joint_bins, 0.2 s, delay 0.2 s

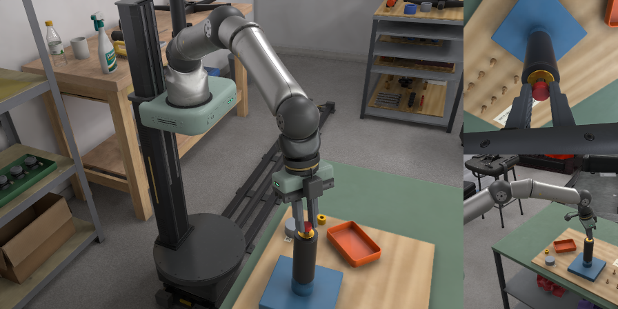R joints 36 59 -8 50 8 60 -4, 616 -475 233, 16 -13 -98, 64 77 0, 19. Torso joints 576. Base. Camera 780 -1072 801, -40 74 -54, 89 45 -5

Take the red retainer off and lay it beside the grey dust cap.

128 128 128 128 128 128 128 24 128 128 128 128
